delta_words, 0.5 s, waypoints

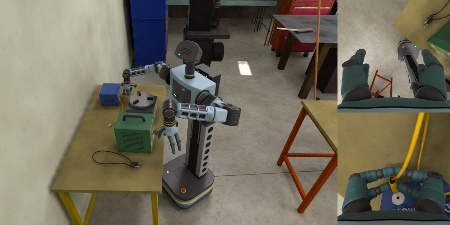R -370 1234 1783, -5 100 1, -20 0 -98, 0, tips 19 -5 108, 19 8 108, -19 13 108, -19 -14 109. L 8 885 849, 0 100 0, -58 0 81, 112, tips 19 66 131, 19 -66 131, -19 -66 131, -19 66 131. Base. Camera 1268, 0 63 78, 100 -1 0

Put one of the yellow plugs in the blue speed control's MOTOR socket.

R left 19 down 1 near 1 tipaway 1 tipleft 2t500500500i500498499m500498500r500502499 L right 0 tipaway 0 B500500500
